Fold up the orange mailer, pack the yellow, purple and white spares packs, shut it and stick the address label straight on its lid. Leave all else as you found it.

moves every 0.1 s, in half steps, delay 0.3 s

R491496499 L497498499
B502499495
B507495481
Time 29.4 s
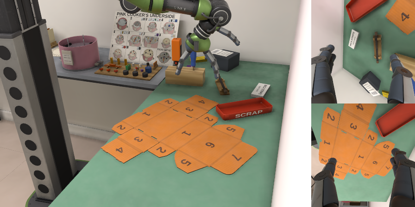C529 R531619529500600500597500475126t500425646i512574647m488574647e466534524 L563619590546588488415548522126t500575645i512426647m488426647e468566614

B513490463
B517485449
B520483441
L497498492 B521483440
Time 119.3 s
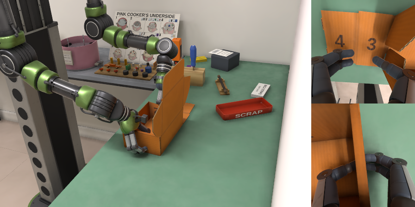C529 R480670479542588478455498410004t500489628i512510630m488510631e374591507 L502662548509600498459502409039t500529630i512473631m488472631e429591603

L537504544494502506500t500500501i500501500m500501500
L536504542494502506500
L535506543492502507500t500501501i500499501
L536510540490502508500m500500501
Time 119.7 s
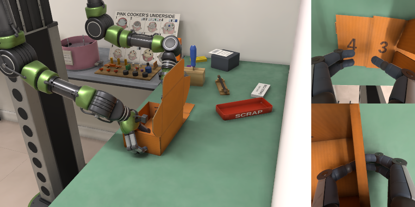C529 R480670479542588478455498410004t500489628i512510630m488510631e374591507 L508663555507600494459497409032t500525629i512476630m488475630e432591602

L532518535489502510500
L523530523488502515500
L512536509489502517500
L503530501492502513500
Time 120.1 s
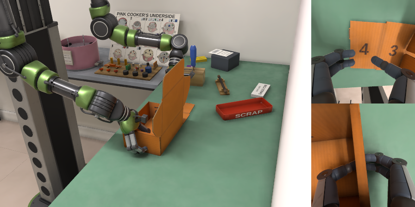C529 R480670479542588478455498410004t500489628i512510630m488510631e374591507 L513664562503599488458490410033t500526630i512475631m488475630e439590601

hold
hold
hold
hold
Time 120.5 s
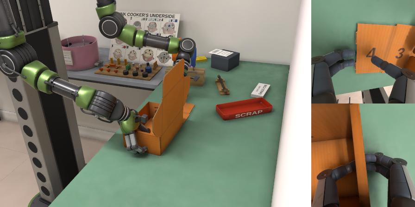C529 R480670479542588478455498410004t500489628i512510630m488510631e374591507 L515669564494598482458481411033t500526630i512475631m488475631e446589601

L501510496
L502518493
L500518489
L497510486
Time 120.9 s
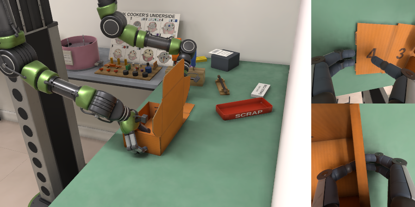C529 R480670479542588478455498410004t500489628i512510630m488510631e374591507 L515670564493598482458481411033t500526630i512475631m488475631e446589601

L495504485
L493504488m500499500
L494502489496500501500
L497500492492500503500
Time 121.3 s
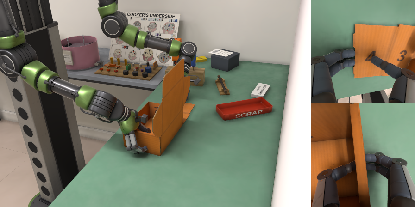C529 R480670479542588478455498410004t500489628i512510630m488510631e374591507 L515672562494598482458481411034t500526630i512475631m488475630e447589600

L498496494489500506500i500503500
L498490494488500507500m500503501
L498486494486500507500i500505499m500504500
L496484495486500507500m500505500
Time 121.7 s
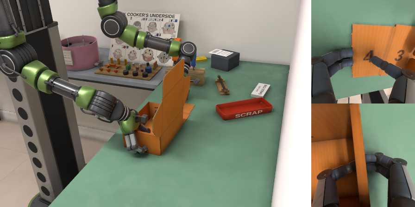C529 R480670479542588478456498410004t500489628i512510630m488510631e374591507 L515671562493598480458478412037t500526630i512472631m488472631e447589600

L496482495486500507500i500507498m500506499
L495482493484500508500m500507499
L495482491484502508500i500508497m500508498
L494482489482502509500i500509497
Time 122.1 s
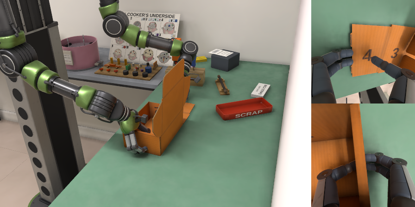C529 R480670479542588478456498410004t500489628i512510630m488510631e374591507 L515669562489595472459470414037t500526630i512471632m488471632e449588601

L493480488484500508500i500510496m500509497
L493478486486500507500m500510497
L489474481486500507500i500510497
L487470477482502509500i500510497m500509498
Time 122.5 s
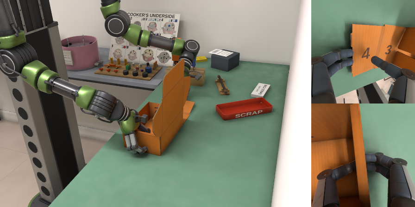C529 R480670479542588478456498410004t500489628i512510631m488510631e374591507 L515665561485592464461461417037t500526630i512472631m488472631e451588602

L483466472480502509500m500509499
L482466468478502510500
L483470470482500509500i500506501
L489478481i500503502m500502503
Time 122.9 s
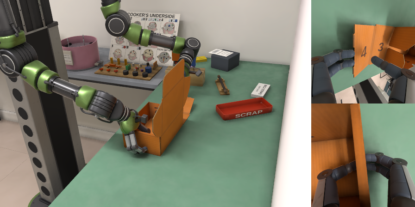C529 R480670479542588478456498410004t500489628i512510631m488510631e375591507 L514659559481588456462452421032t500526630i512477628m488477628e451588602

L501500508506500498500i500499503m500499504
L515522535522500490500i500497503m500496504
L518538543529500487500i500496502m500496503
L517542536528500488500i500495501m500495501
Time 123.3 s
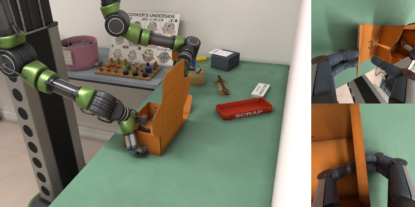C529 R480670479542588478455498410004t500489628i512510631m488510631e374591507 L513655557479584451463446424027t500526630i512482629m488482629e450588602

L510532522518500491500m500496500
Li500497500
Li500498500
hold
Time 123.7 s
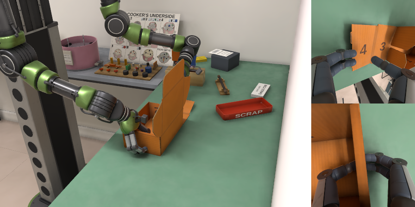C529 R480670479542588478456498410004t500489628i512510631m488510631e374591507 L516662563485592464460461417032t500526630i512477631m488477631e450588602

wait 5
L499512498509498497500
L498528494516498492500
L497546491526498489500
L495554487529500485500
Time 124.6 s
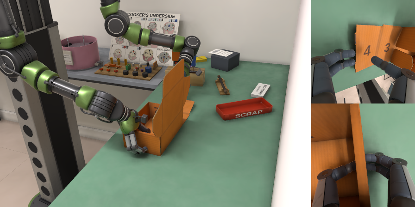C529 R480670479542588478456498410004t500489628i512510631m488510631e374591507 L516662564486593465460462416033t500526630i512475631m488475631e450588602

L490540478520500491500
L486518467504500499500
L482494457478500510500
L480478456460500519500
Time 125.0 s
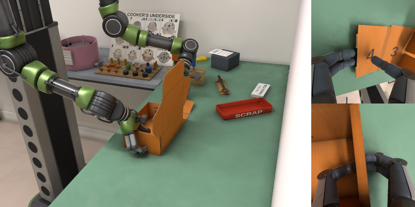C529 R480670479542588478456498410004t500489628i512510631m488510631e374591507 L515670562492597479458477412033t500526630i512475631m488475631e447589600

L480464456456500520500
L481454458461500516500
L480448456469500513500
L481444458474502511500
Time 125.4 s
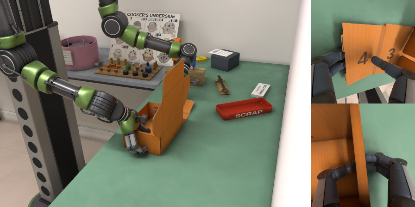C529 R480670479542588478456498410004t500489628i512510631m488510631e375591507 L512669556486593467460464415033t500526630i512475631m488475631e449588600

L480442456480502509500
L480442456
L477442455494500500500m500500499
L477442453498500494500
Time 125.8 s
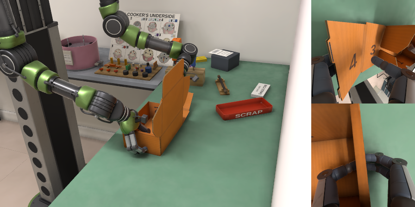C529 R480670479542588478456499410004t500489628i512510631m488510631e375591507 L509660548479585451463447424034t500526630i512474631m488475631e448588600

L473440450500500487500i500501500
L475438447499498479500
L471434443496498472500m500501500
L467436439494498470500i500502499
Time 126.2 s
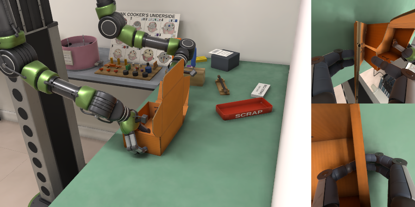C529 R480670479542588478456499410004t500489628i512510631m488510631e375591507 L505650541480583448463444426034t500526630i512474631m488474630e441590600

L465446432490500474500
L460458425490500478500
L456478418
L452498415495500493500i500499500
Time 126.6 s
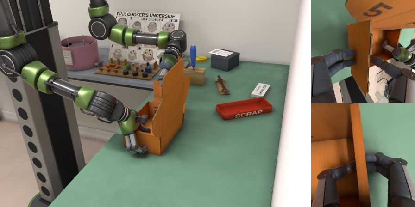C529 R480670479542588478456499410004t500489628i512510631m488510631e375591507 L500639531493584447455450426034t500526630i512475631m488474631e431591602

L453530423
L460554436
L469566456
L480562473
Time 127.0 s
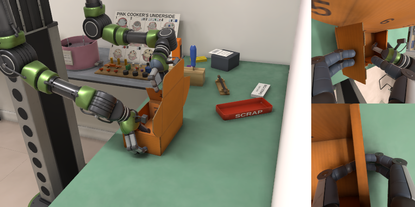C529 R480670479542588478456499410004t500489628i512510631m488510631e375591507 L493636517500583444451451428034t500526630i512475630m488474631e427591603

L489542487m500501501
L496520495
L508490499
L522464509
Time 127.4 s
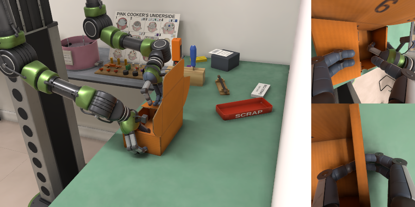C529 R480670479542588478456498410004t500489628i512510631m488510631e375591507 L488646510500583444451451428034t500526630i512475630m488475630e428591603

L537440538
L545430571m500498501
L553438604502500499500
L558456624504500499500
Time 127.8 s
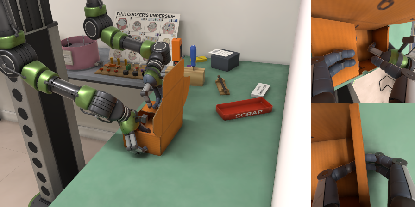C529 R480670479542588478456498410004t500489628i512510631m488510631e375591507 L490643511500583444451451428033t500526630i512475630m488477631e429591603

L561478633506498498500
L563500634508498497500m500499500
L563520633509498497500
L558534626509498497500m500500499
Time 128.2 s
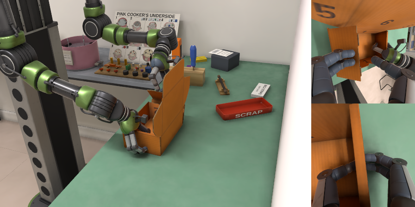C529 R480670479542588478456498410004t500489628i512510631m488510631e375591507 L499634528500583444451451428034t500526630i512475630m488475631e427591603

L546538604509498497500
L535534579508498497500
L521522546506498498500
L510512522
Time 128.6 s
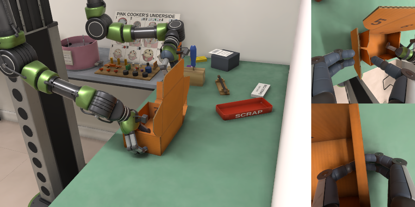C529 R480670479542588478456498410004t500489628i512510630m488510631e375591507 L509637550502585447451455425034t500526630i512475630m488475631e432591603

hold
hold
hold
L499524496502500499500
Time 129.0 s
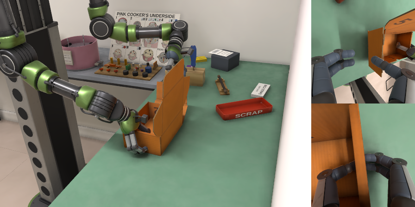C529 R480670479542588478456498410004t500489628i512510630m488510631e375591507 L512640558504586449451457424034t500526630i512475630m488475630e433591603

L495548493502498499500
L487566481502498499500
L480568469504496499500
L474540452
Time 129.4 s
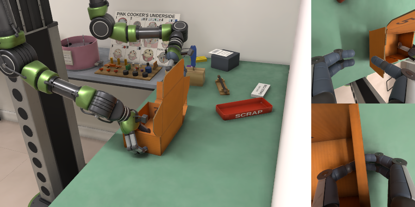C529 R480670479542588478456498410004t500489628i512510630m488510631e375591507 L512644558504587450451458423034t500526630i512475630m488475630e433591603

L469506439
L469482431
L466476425502500499500
L466482423503498497500
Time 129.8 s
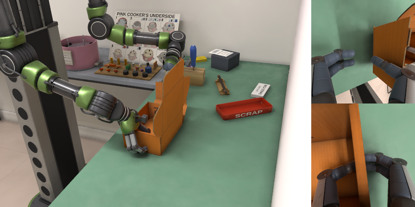C529 R480670479542588478456498410004t500489628i512510630m488510631e375591507 L508651551506587452452460422034t500526630i512475630m488475630e431591603

L464492424505498496500
L466506423507498495500t500501500
L466516425507498495500t500501500
L472532436511496494500
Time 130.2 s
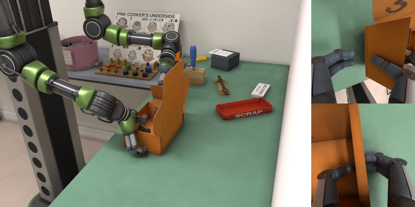C529 R480670479542588478456498410004t500489628i512510630m488510631e375591507 L503648538507588454453462421033t500526629i512475630m488475630e426591604

L480542450515494488500
L490550467520490480500
L499552479524488472500
L506552487526486465500
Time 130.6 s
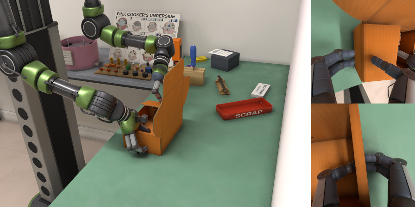C529 R480670479542588478456498410004t500489628i512510630m488510631e375591507 L498652527511591459453469418033t500525629i512475630m488475630e426591604

L512550491522486460500t500501501
L512548493515488460500
L511544496509490467500
L508530497504494477500
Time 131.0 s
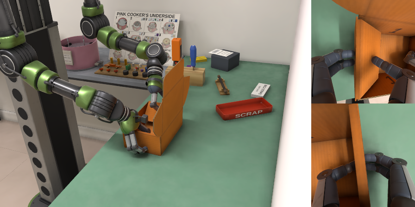C529 R480670479542588478456498410004t500489628i512510630m488510631e375591507 L499661525530592474456489411035t500527629i512475630m488475630e424591606

L506516498t500499500i500501500
hold
hold
Lt500499500
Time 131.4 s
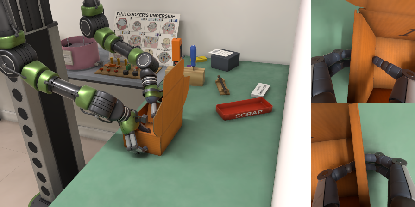C529 R480670479542588478456498410004t500489628i512510630m488510631e375591507 L501666524545587479459500409035t500527630i512474630m488475630e423590608

hold
Li500505500m500505500
L503502501
L503502501498502501500i500499500m500502500
L501502502t500497499i500500499
L501500504498502501500t500494498i500501499m500501499
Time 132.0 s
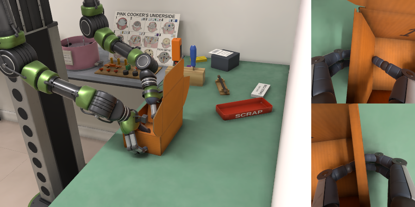C529 R480670479542588478456498410004t500489628i512510630m488510631e375591507 L501667524546586479459500409033t500527630i512476630m488476631e423590608

L501500504498502501500t500493497i500504499m500503499
L503500503497502503500
L503500503t500495498i500504499m500504499
L504500505496502501500
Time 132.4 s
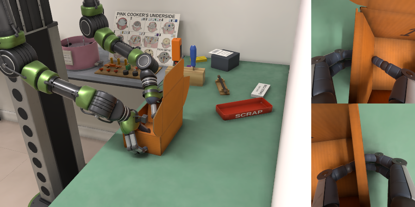C529 R480670479542588478456498410004t500489628i512510630m488510631e375591507 L501667525545586478458499409030t500525629i512477630m488478630e423590608

Lt500496499i500503500m500503499
L501504504498502501500t500496499i500503500m500503499
L501508504t500496499
L501514502t500496499
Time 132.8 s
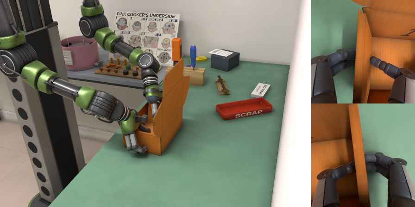C529 R480670479542588478456499410004t500489628i512509630m488510631e375591507 L501667526544586476457496410023t500521628i512481629m488481630e422590608

L501520502i500502500m500502500
L501524502
L501530502i500502499
L501532504
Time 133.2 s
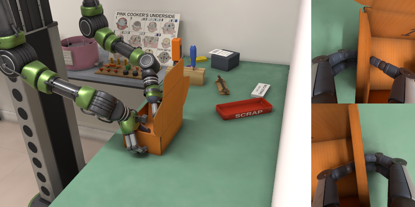C529 R480670479542588478456498410004t500489628i512509630m488510631e375591507 L501667526544586475456496410021t500520628i512482629m488482629e423590607

L499534504
L500534506t500495499
hold
R498520501 L500524506
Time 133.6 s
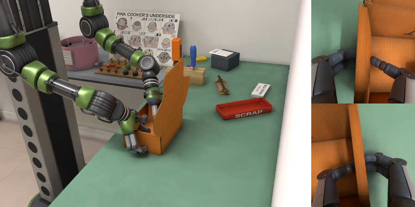C529 R480670479542588478456498410004t500488628i512509630m488510631e375591507 L501669525544586474456495410022t500521628i512481629m488482630e424590607

L500510506
L499504504
L499504504
hold
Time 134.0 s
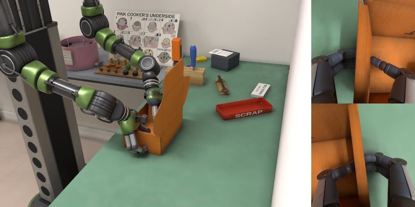C529 R480670479542588478456498410004t500488628i512509630m488510631e375591507 L501670525543587475457495410023t500522628i512481629m488482630e424591606

hold
Lt500494498
hold
Lt500492497i500505499m500504498
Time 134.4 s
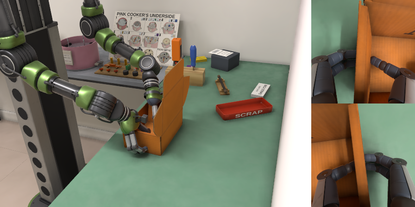C529 R480670479542588478456498410004t500488628i512509630m488510631e375591507 L501669525543587475456496410023t500522628i512481630m488481630e423591607

L501504504t500485492i500510496m500510495
L502504506504498499500t500479487i500515493m500515492
L502502506t500479486i500515492
L502500506505498496500t500480487i500515492m500515492
Lt500481488i500515492m500515492
Li500515492
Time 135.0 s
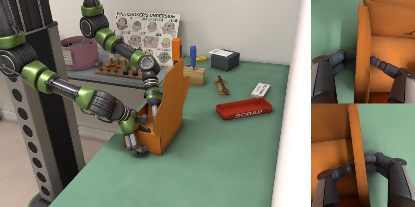C529 R480670479542588478456498410004t500488628i512509630m488510631e375591507 L501669526544587476457497410018t500519627i512483629m488484630e424591607

Lt500482489i500515492m500514492
L500500500
Lt500482489i500516491m500515491
hold
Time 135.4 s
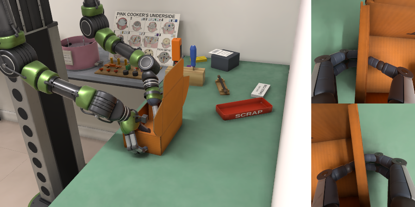C529 R480670479542588478456498410004t500488628i512509630m488510631e375591507 L502669526544587478458499409012t500515627i512485630m488486630e424591607

L500500500497500497500
Lt500483489i500517490m500516491
hold
Li500518489m500517490
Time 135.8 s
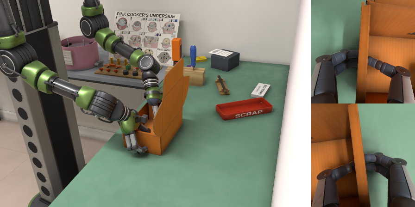C529 R480670479542588478456498410004t500488628i512509630m488510631e375591507 L502669527544587479458499409008t500512627i512486630m488487630e424591607

Lt500487491i500518488m500518489
hold
L499500496499502496500t500490494i500515491m500514492
L499498498501500496500t500492496i500512492m500512493
